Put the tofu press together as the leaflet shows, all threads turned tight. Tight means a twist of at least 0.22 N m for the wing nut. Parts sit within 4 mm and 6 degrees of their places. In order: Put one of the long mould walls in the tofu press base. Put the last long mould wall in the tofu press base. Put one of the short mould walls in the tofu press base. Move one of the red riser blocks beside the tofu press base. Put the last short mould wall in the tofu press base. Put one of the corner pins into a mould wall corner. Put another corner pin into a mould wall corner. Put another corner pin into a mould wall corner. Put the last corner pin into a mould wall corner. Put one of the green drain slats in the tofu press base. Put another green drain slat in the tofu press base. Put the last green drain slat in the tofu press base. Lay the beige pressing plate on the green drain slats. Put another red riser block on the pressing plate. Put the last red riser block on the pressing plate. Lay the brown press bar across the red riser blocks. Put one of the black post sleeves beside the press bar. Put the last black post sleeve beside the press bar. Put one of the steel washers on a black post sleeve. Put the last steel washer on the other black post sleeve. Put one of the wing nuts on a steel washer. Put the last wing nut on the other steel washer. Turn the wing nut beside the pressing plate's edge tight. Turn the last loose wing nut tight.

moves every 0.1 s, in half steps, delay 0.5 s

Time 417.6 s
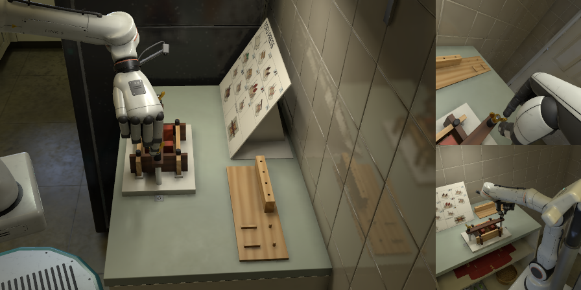C538 R465695497502600493541493409003t521549676i522584678m509563593r486559583l469558575e349614496

Rm500500501r500500503
hold
R500498498r500499502
hold
R500500498
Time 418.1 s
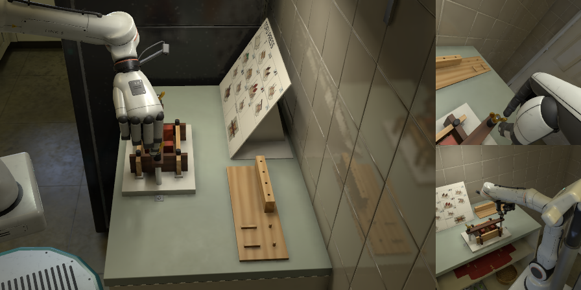C538 R465695497502600493541493409003t521549676i522584678m509562605r486558591l470556584e349614496

R500500498
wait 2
R500484500
R500468500
R498462500
R498468498
R500482498
hold
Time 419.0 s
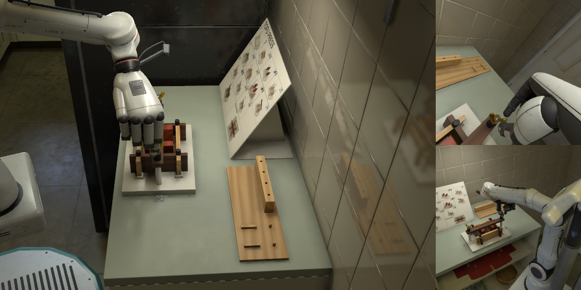C538 R465695496502600493541493409003t521549676i522584678m509562605r486557594l470556584e349614496

hold
R498500500
hold
hold
Rt506502501i500504501m499500501
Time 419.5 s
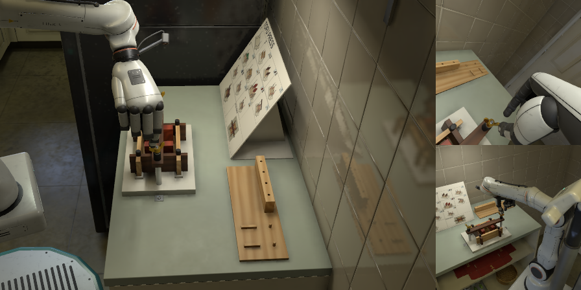C538 R465687496502600493541493409003t521549676i522584678m509562605r486557594l470556584e348614496

Rt538517496i498536502m498503524r500499507l500500502
Rt563541478i500577490m496538563r498514549l500499519
Rt562563456i507597469m497612562r492574576l489530557
Rt528572441i515577461m499639517r490636541l475589553
Rt494559449i513540471m501610471r492622497l473610515
Rt486532472i509515486r497564474l481578482
Rt491509494i502499501m500513488
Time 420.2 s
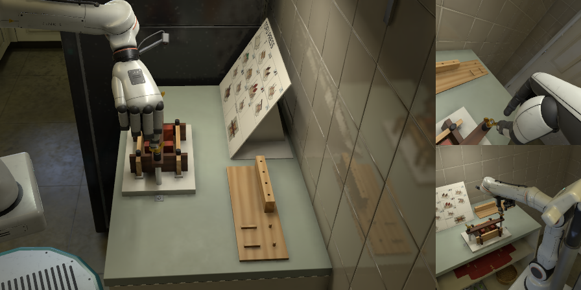C538 R465688496502600493541493409004t534553677i522595680m508562613r486556596l470556585e348614496

Rt499488510i492468527m499472521r501490507l497504496
Rt491469519i487422542m499403530r503435524l503476514
Rt476450516i489386530m502360484r508377494l517415512
Rt458440500i497404508m503390439r509383441l525397474
Rt459450489i501446495m506450434r506436431l520425441
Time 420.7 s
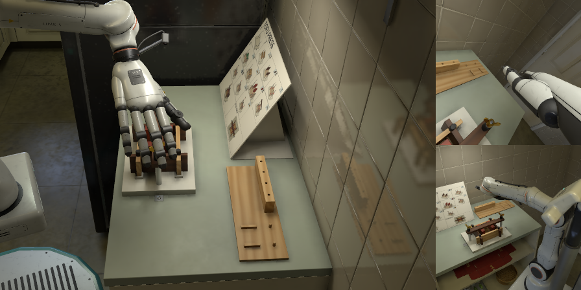C538 R465688496502600493541493409042t586644607i536701641m506714648r476694650l443662632e348614496

Rt473469489r502485459l514475450
Rt487487496i500498499r501498489l504497479
Rt496497498i501496499m500500497r500500492l501500494
R500498498500494500500t498499498m500500499r500501494
R502498498500482500500
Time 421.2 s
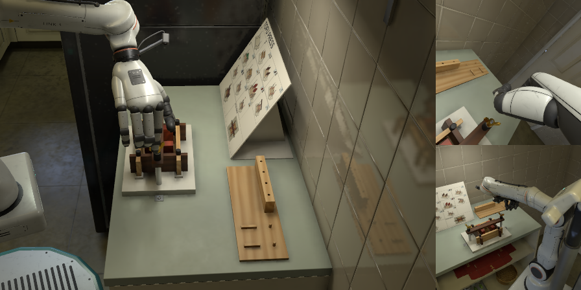C538 R465688497502600493541493409000t549585623i524578680m508566625r485560622l460564622e348614496

R504498496502468500500
R506498494504456500500i500499500
R508498492504448500500
R508496492504444500500
R508496492504442500500
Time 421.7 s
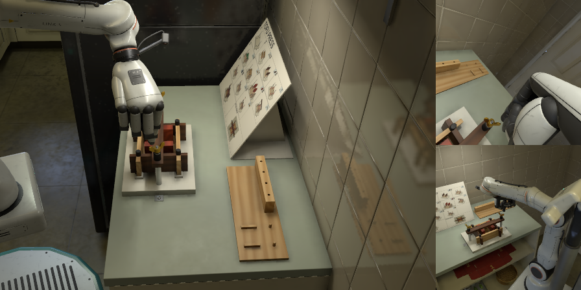C538 R465687496502600493545493411000t530563615i525569677m509562606r486557594l468555585e346614496

R508496494504442500500
R508496494504444500500
R508496494504448500500
R510496494502452500500
R510496494502452500500
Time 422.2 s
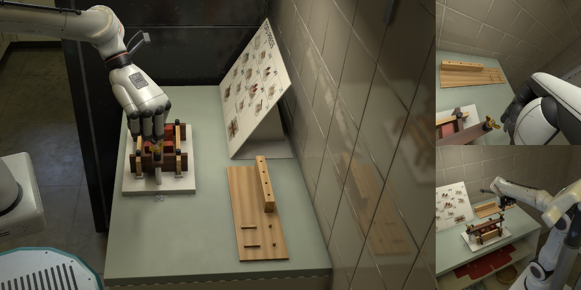C538 R467687495502600496576496435000t529563614i525567676m509562606r486557594l468555585e336615494

R508498494504454500500
R506504496504466500500
R504510498502478500500
R502508500
hold
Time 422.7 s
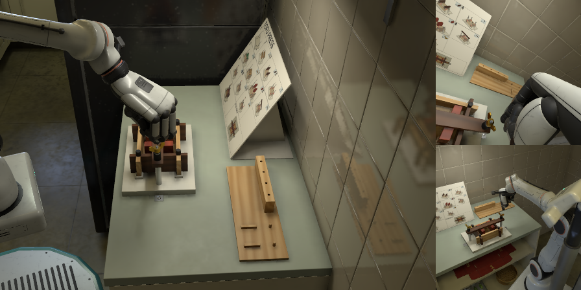C538 R470687494501600499598499480000t529563614i525566676m509562606r486557594l468555585e332616497

hold
R498512500500500498500
R498524500
R498528500
R496522500502500500500
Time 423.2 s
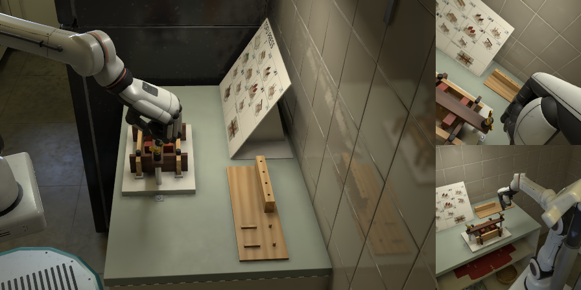C538 R471688493500600500600500508000t529563614i525566676m509562606r486557594l468555585e336615499

R488516498
R478510498
R468504504
R464500512
R472500524
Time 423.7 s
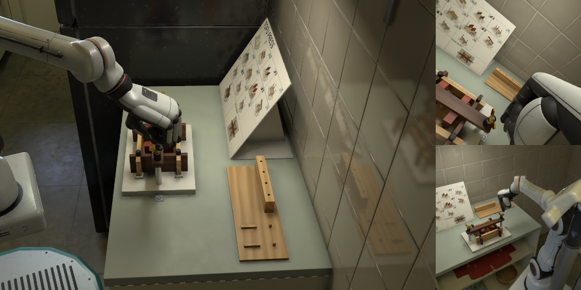C538 R471692493501600500600499508000t529563614i525566676m509562606r486557594l468555585e336615499

R484500536
R500500538
R514500536
R528500526i499502501
R536500514i499503501
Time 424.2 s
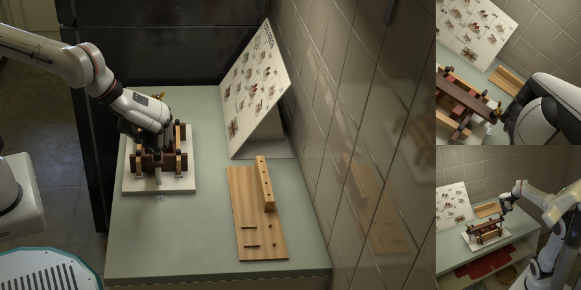C538 R465695494502600500600498508000t529563614i525568677m509562606r486557594l468555585e330617500

R538500498i499504501
R536500484
R526500470i499505502
R512500462
R494500460i499506502
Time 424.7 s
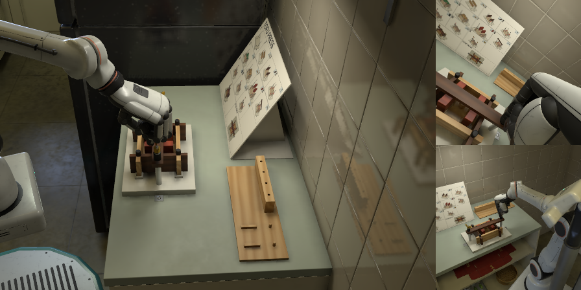C538 R465695503501600500600499508000t529563614i525565676m509562606r486557594l468555585e330617497

R480500464i499502501
R466500476i500501500
R460500490
R462498508i500499500
R468500520i500497499
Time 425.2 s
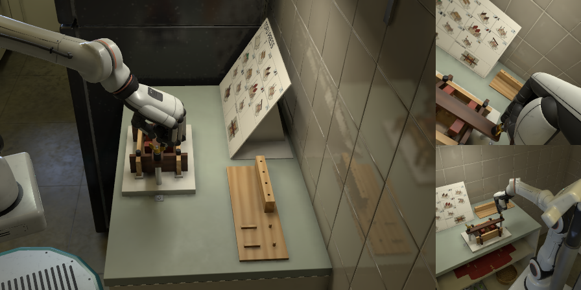C538 R473695499501600501600499508000t529563614i524569677m509562606r486557594l468555585e338615498

R478500532
R492500540i501495499
R510500542500498502500i501495499
R524502532
R534502518i501496499
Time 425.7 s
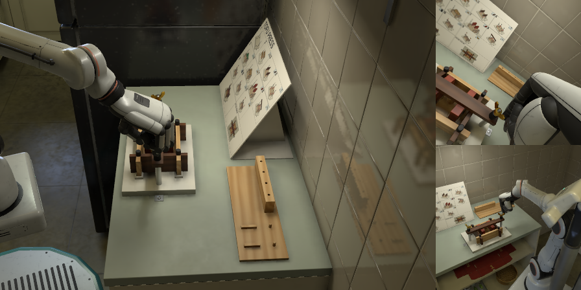C538 R466695494502600501600498508000t529563614i523576679m509562606r486557594l468555585e330616500

R538500506
R536500488i499501500
R530498474
R518498464i499503501
R502500460
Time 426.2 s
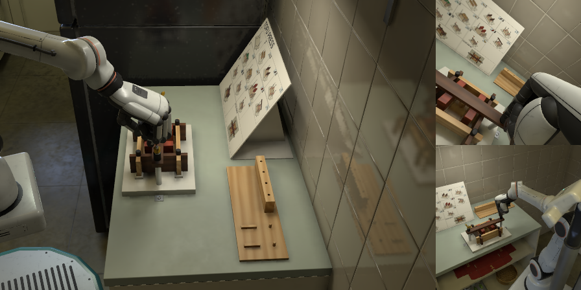C538 R466696503501600500600499509000t529563614i525566676m509562606r486557594l468555585e331616497

R484502462i499503502
R472502470i499502501
R462500484i499502500
R460500500
R464500516
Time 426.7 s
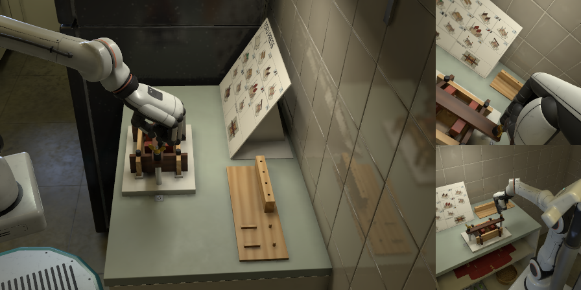C538 R473695499500600500600500509000t529563614i525562675m509562606r486557594l468555585e338615498

R472500528i500496499
R488500536i500497499
R502500540i500497499
R518500534i500498499
R530500526i500497499
